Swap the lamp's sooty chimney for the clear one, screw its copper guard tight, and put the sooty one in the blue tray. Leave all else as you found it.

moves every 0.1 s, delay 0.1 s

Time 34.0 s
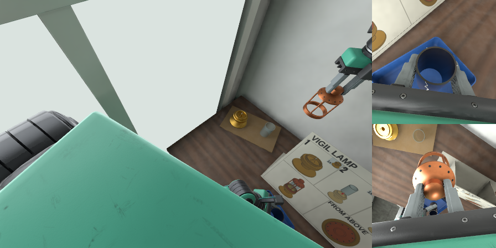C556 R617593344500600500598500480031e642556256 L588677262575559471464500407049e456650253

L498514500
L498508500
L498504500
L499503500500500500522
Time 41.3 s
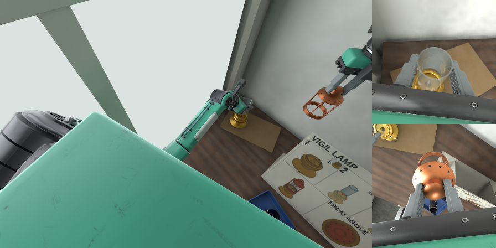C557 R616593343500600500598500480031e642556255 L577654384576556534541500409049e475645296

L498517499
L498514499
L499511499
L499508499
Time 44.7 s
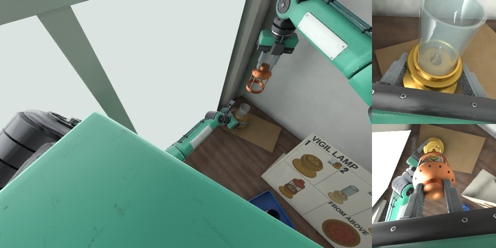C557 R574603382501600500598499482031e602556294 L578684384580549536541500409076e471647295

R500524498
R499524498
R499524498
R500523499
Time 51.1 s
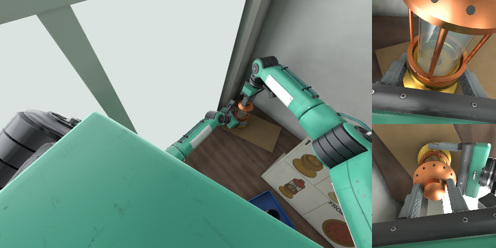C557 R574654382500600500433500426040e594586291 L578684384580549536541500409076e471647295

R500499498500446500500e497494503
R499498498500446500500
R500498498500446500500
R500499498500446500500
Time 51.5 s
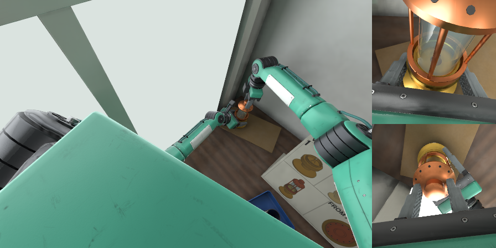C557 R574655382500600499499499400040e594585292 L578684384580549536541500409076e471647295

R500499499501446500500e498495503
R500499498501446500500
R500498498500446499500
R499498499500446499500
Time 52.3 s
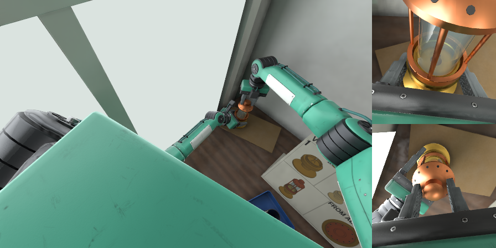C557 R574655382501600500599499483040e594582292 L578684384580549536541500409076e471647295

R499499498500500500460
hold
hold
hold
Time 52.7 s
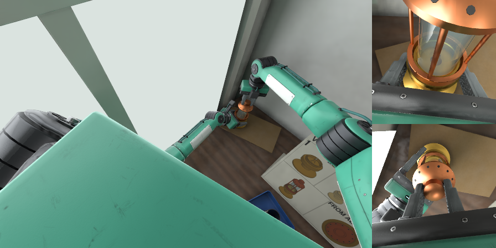C557 R574655382501600499599499484031e594583293 L578684384580549536541500409076e471647295

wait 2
R500499498501523500500e499498502
R500499498501546500500
R500499498500553500500
R500499499500554500500
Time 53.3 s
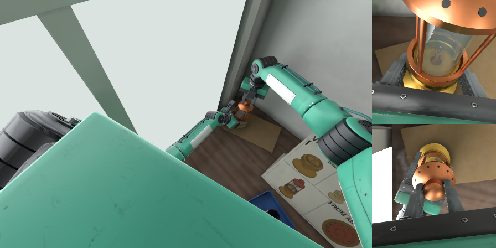C557 R574654382500600499582499442031e595582293 L578684384580549536541500409076e471647295

R500499498501554500500
R500499498501554500500e497502501
R500499499501554500500
R499499499501554500500
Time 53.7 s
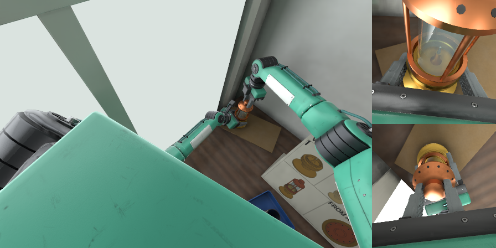C557 R574655382500600499502499400031e594584292 L578684384580549536541500409076e471647295

R499499499501554500500
R500499499501554500500
R500499499501554500500e497502500
R500499499501554500500
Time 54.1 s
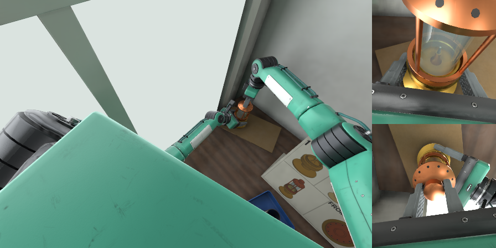C557 R574655382500600499435499424031e593586292 L578684384580549536541500409076e471647295

R500499499501554500500
R500499499501554500500
R500499499501554500500e497502500
R500499499501554499500
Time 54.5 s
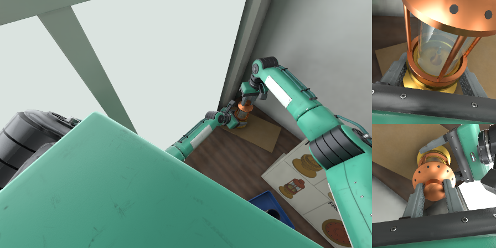C557 R574655382499600499400499496031e593588291 L578684384580549536541500409076e471647295

R500499499501554499500
R500499499501554499500
R500499499501554500500
R500499499500554500500e495502500
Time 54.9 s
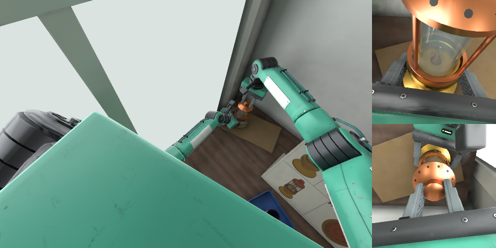C557 R574655382500600500430500571031e592590291 L578684384580549536541500409076e471646295

R500499499500554500500
R500499498500554500500
R500499498501554500500
R500499498500550500510e494502501
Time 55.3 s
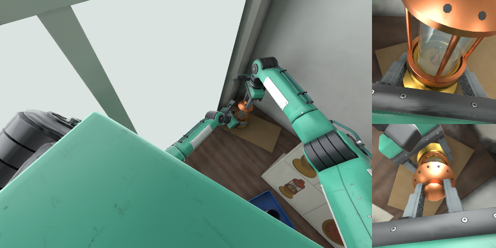C557 R574655382500600500506500600031e590592290 L578684384580549536541500409076e471646295

R500499498500531500509
hold
hold
R499499499500496500500
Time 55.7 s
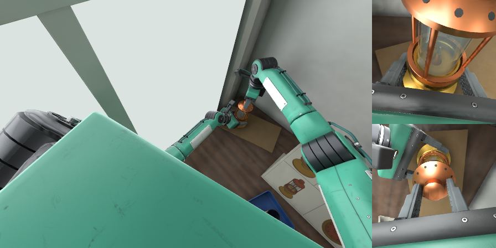C557 R574655382500600500542500591040e590593290 L578684384580549536541500409076e471647295

R499499499500477500500
R500498498500456500500
R501498498500448500500e502493501
R500498498500446500500
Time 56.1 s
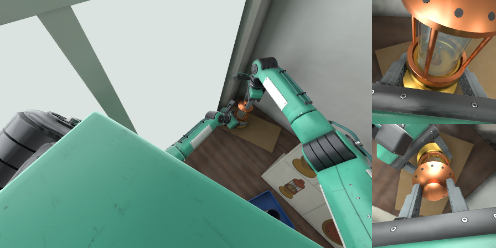C557 R574655382500600500498500600040e590592290 L578684384580549536541500409076e471647295

R499499498500446500500
R499499499500446500500e500492503
R500498499500446500500
R500498498500446500500
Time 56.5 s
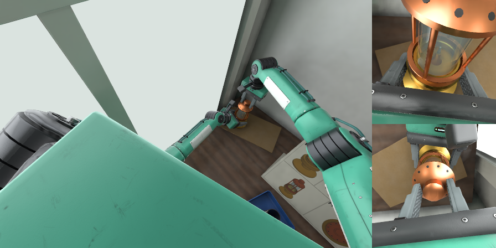C557 R574655382500600500425500566040e592590291 L578684384580549536541500409076e471646295

R499499498500446500500
R500499498500446500500
R500499498500446500500e499492503
R500498498500446500500
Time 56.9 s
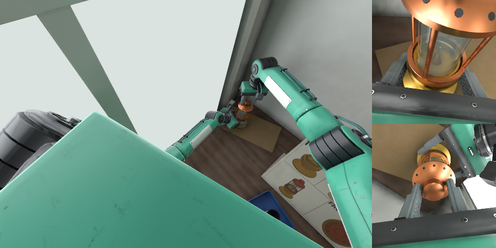C557 R574655382500600500401500489040e593588291 L578684384580549536541500409076e471647295

R500498499500447500500
R500499498500447500500
R500498498500446500500
R500498498500446500500e498494503
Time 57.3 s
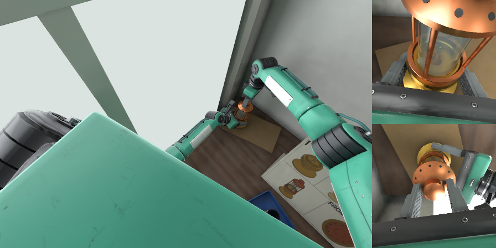C557 R574655382500600499449499414040e593586292 L578684384580549536541500409076e471647295

R499499499500446500500
R500499499501446499500
R500499498501446500500
R500498498500450500500e498495503
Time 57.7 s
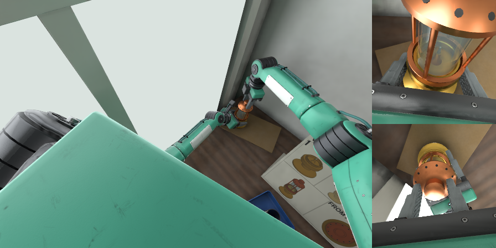C557 R574655382500600500529500404040e594584292 L578684384580549536541500409076e471647295

R500498498500469500500
hold
R500499498500499500500
R499499498500500500460
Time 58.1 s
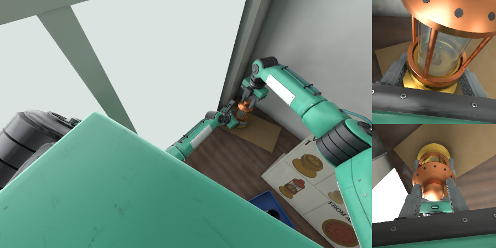C557 R574655382500600500554500416040e594583292 L578684384580549536541500409076e471647295

hold
hold
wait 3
R499499498500523500500
R499499498500546500500
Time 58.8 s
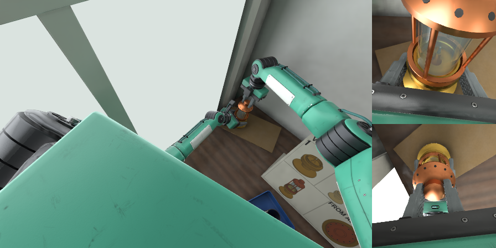C557 R574655382500600499554500416031e594583292 L578684384580549536541500409076e471647295

R499499498500553500500
R500499499501553500500e496501501
R500499499501554500500
R500499499500554500500
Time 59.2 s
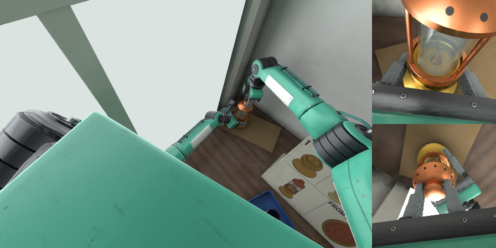C557 R574655382500600499482499402031e594585292 L578684384580549536541500409076e471647295

R499499499501554500500
R499499499501554500500
R500499499501554500500e497502501
R500499499501554500500
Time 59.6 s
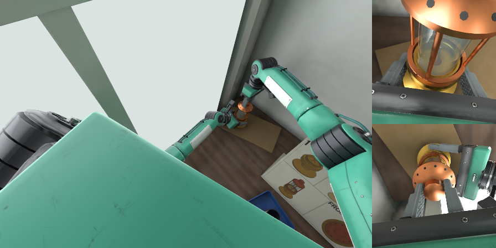C557 R574655382500600499415500447031e593587291 L578684384580549536541500409076e471647295

R500499499501553500500
R500499499501553500500
R500499499501554500500
R500499499500554500500e494501502
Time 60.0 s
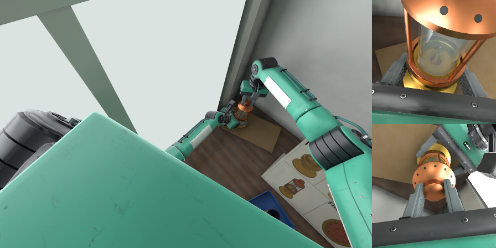C557 R574655382500600500403500526031e592589291 L578684384580549536541500409076e471646295

R500499499500554500500
R500499499501554500500
R500499498501554500500
R500499498501552500500e496503501
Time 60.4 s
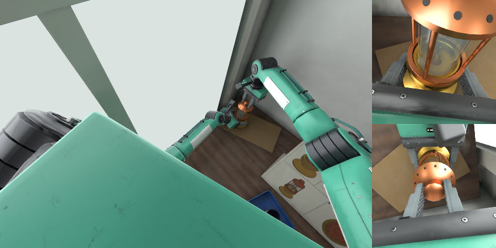C557 R574655382500600500454500589031e591591291 L578684384580549536541500409076e471646295

R500499499500545500500
R500499499500537500500
R500499498501530500500
R500499498501524500500
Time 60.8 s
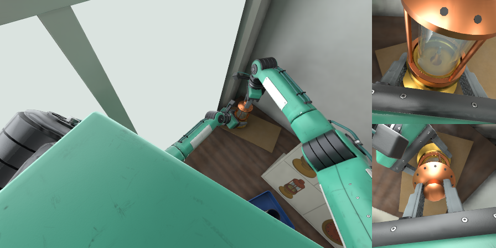C557 R574655382500600499522500598031e590592290 L578684384580549536541500409076e471646295

R501499498500520500500
R500499498500517500500
R500499498501515500500
R500499498501514500500
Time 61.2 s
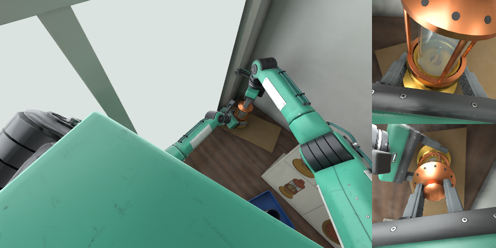C557 R574655382500600500551500586031e589594290 L578684384580549535541500409076e471646295

R500499498500513500500
R500499498500512500500e498496503
R500499499500508500500
hold
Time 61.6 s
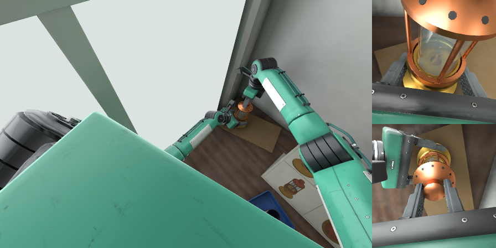C557 R574655382500600500565500576031e589594290 L578684384580549535540500408076e471646296

hold
R500499498501502500524
hold
hold
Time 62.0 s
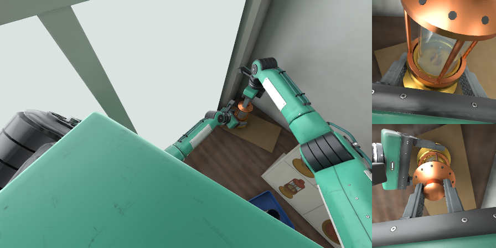C557 R574655382500600500566500575032e589594290 L578684384580549535540500408076e471646296

R499499499500500500500
R499497499 L499498499500499500524
R499488498
R500479496500500500507 L498497498
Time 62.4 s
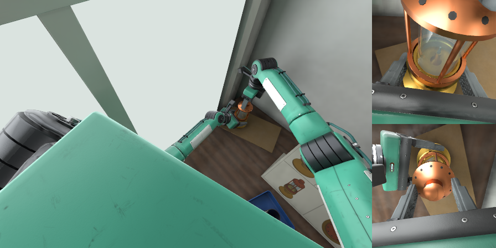C557 R574655382500600500567500574055e589594290 L578684384580549536541500409077e471647295

R499473487 L492493495e491502499
R497471477500500500511 L485486491e485505494
R496474468 L476480488500501499500e480507487
R495479463500500500507 L471476486e478507484
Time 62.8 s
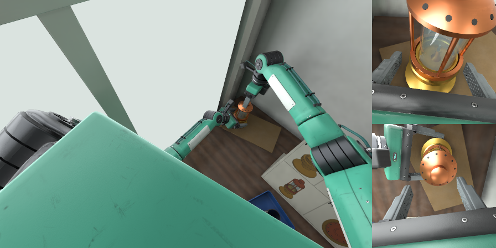C557 R574645377500600500567500574073e596594286 L574681382579549536542500409100e467648292

R496484465 L469475485e476505484
R497487472 L470475485e477504486
R498493484 L476480489e482503489
L483485492e488502493
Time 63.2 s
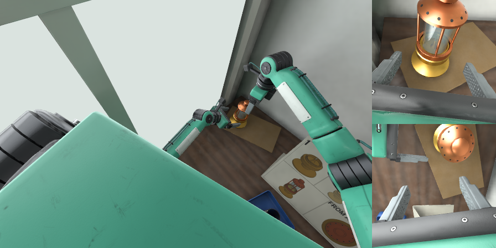C556 R572637364501600501567499574080e606599278 L561670376580549536541500409100e457651285

L490492496e493501498
hold
hold
R499498498
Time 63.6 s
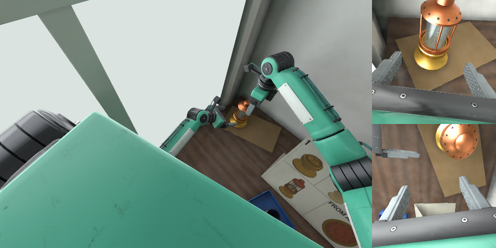C557 R572637362500600500567500574080e607599278 L556666374580548536541500409100e453651282

hold
hold
L501499498
hold
hold
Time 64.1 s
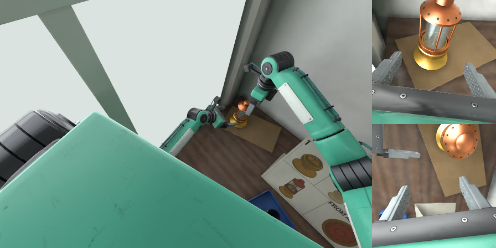C557 R572637362500600500567500574080e607599278 L556666374580548536541500409100e453651282

R500499499
hold
hold
hold
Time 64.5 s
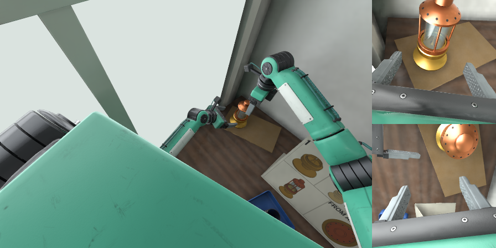C557 R572637362500600500567500574080e607599278 L556666374580548536541500409100e453651282

hold
hold
hold
hold
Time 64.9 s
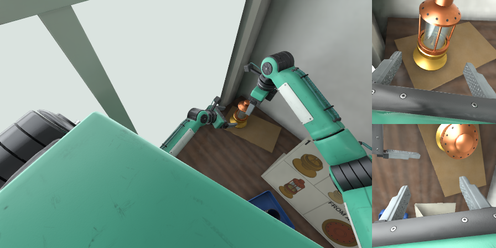C557 R572637362500600500567500574080e607599278 L556666374580548536541500409100e453651282

done
